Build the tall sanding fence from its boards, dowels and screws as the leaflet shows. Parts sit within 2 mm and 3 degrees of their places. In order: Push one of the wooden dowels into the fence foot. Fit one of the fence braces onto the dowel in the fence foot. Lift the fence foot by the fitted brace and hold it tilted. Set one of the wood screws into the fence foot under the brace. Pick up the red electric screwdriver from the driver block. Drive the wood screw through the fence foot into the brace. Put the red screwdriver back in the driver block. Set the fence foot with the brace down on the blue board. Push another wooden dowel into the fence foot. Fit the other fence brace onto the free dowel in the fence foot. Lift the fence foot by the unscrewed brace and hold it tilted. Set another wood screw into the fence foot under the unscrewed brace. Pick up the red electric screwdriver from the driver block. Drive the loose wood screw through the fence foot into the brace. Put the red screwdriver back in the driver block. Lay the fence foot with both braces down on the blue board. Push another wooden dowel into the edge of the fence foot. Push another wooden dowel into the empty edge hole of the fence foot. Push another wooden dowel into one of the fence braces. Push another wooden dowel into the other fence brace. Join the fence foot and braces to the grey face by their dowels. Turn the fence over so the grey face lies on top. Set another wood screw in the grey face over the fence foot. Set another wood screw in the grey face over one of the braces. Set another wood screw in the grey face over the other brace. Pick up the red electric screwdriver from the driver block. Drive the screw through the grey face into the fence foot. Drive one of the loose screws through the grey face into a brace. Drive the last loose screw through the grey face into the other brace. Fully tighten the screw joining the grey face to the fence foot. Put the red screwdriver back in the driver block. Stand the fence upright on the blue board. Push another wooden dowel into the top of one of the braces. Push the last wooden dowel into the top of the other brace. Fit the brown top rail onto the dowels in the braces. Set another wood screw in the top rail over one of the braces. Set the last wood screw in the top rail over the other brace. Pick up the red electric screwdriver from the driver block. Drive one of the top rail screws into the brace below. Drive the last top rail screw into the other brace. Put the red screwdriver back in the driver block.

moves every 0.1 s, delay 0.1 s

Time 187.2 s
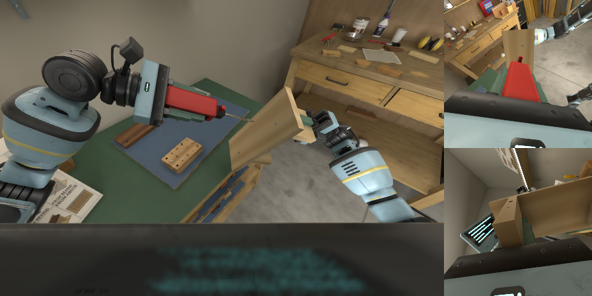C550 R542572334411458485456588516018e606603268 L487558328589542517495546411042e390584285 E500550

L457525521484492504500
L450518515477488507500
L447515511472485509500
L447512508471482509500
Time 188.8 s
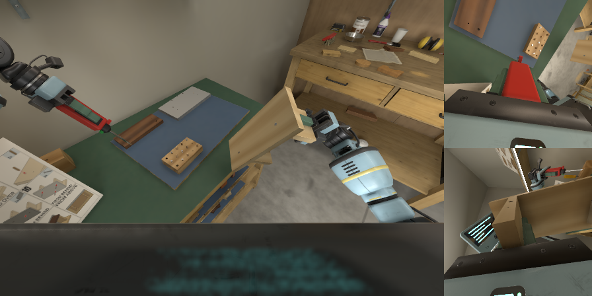C550 R542572334411458485456588516018e606603268 L399582345542591507589461475042e367561271 E500550

L442501497490475510500
L442500496491476510500
L442500496492476510500
L442500496494476510500
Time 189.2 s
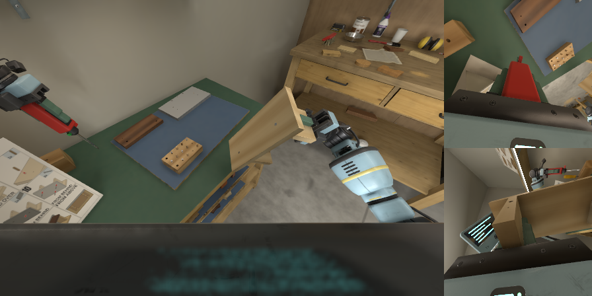C550 R542572334411458485456588516018e607603268 L374583343526597504595474516042e366557269 E500550

L442500496495476510500
L442499496495475511500
L443500496496476511500
L449508497498479510500
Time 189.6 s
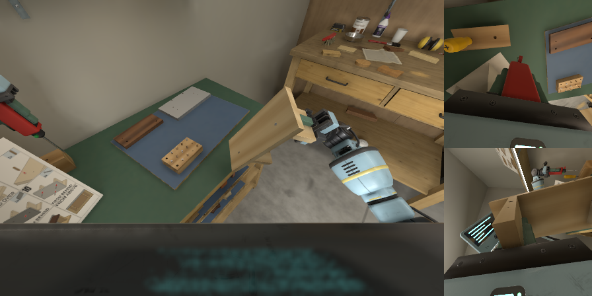C550 R542572334411458485456588516018e607603268 L349584341511599501585490552042e366553271 E500550

L458516498499483509500
L476513499499490506500
L492506500
hold
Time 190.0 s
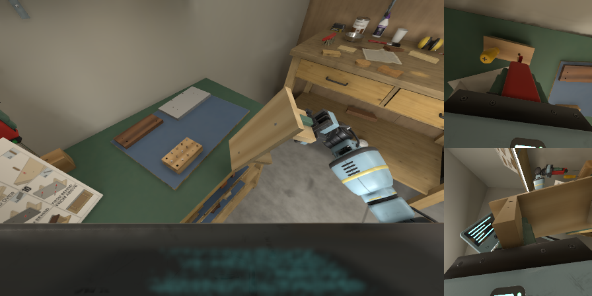C550 R542572334410458485456588516018e607603268 L332589339500600499569501572042e368551274 E500550

hold
hold
hold
hold
L502505502501501499500
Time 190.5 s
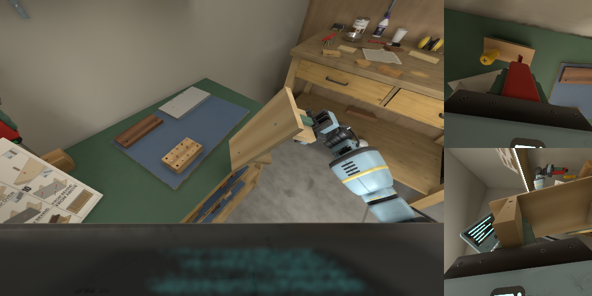C550 R542572334411458485456588516018e607603268 L331590340499600499569501572042e368551274 E500550

L502512503501501498500e500502499
L502518502
L501519501
L500522500
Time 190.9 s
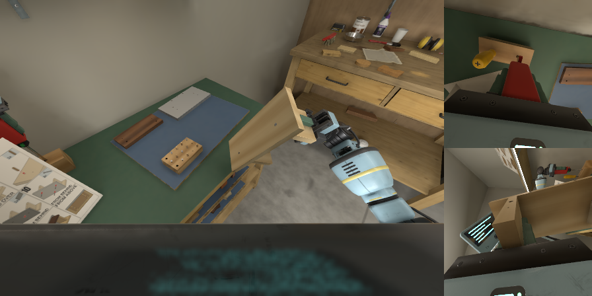C550 R542572334411458485456588516018e607603267 L332596340500600500570500572042e368552274 E500550

L501526500
L501528500
L501527501500500499522
L501516501
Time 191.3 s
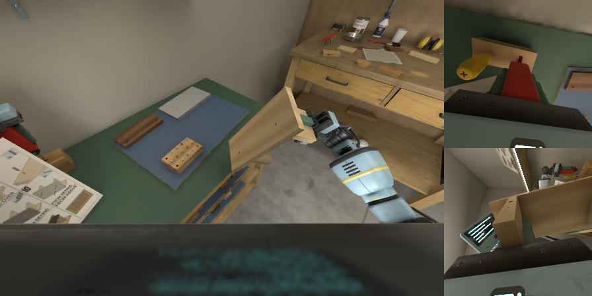C550 R542572334410458485456588516018e607603267 L332607340500600500570500572043e368557273 E500550

L501505500
hold
hold
hold
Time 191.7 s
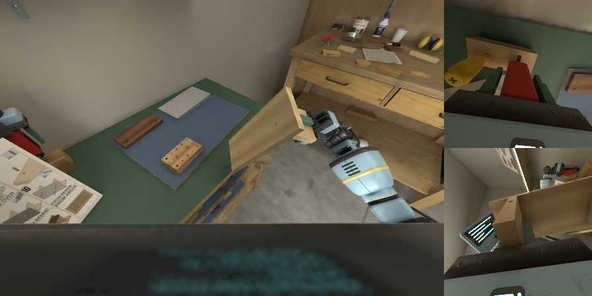C550 R542572334411458485456588516018e607603268 L332610341501600500570500572064e368559273 E500550

hold
hold
L499477499
L499455499
L500445499
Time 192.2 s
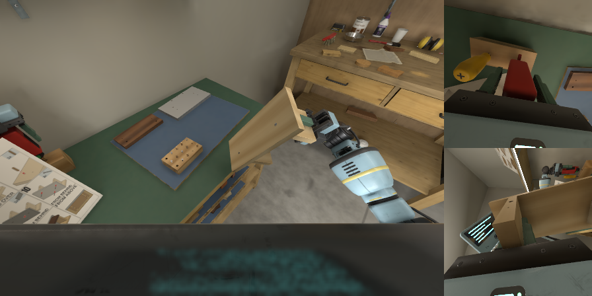C550 R542572334411458485456588516018e607603267 L332603341501600500570499572064e368557273 E500550

L504451501
L520471510500500500500
L537492518
L545506522e506508507
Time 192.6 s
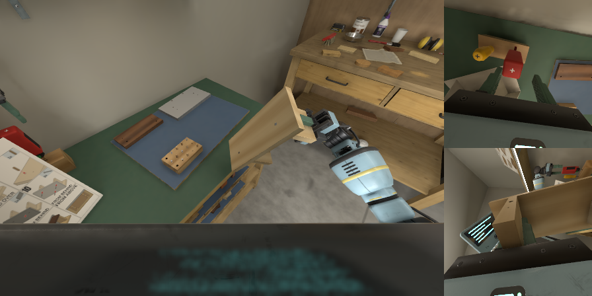C550 R542572334411458485456588516018e606603268 L338587344501600500570499572064e369550276 E500550

L547508523e508507509
L547509522
L547509522501500500500
L546509523
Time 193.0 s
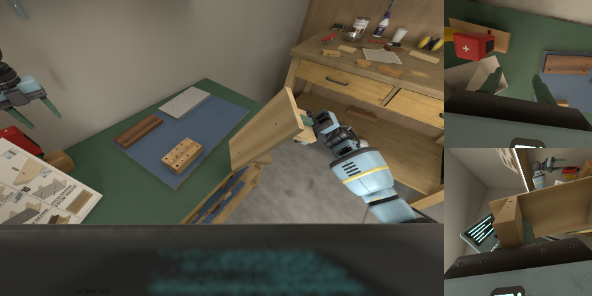C550 R542572334411458485456588516018e607603267 L357591353500600500570500572064e372554280 E500550

L546509523
L547509522
L547509522
L546509523
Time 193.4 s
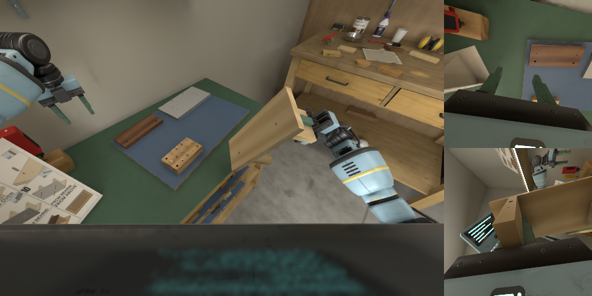C550 R542572334411458485456588516018e607603267 L378595363500600500570500572064e380557288 E500550

L542508521
L527504513
hold
hold
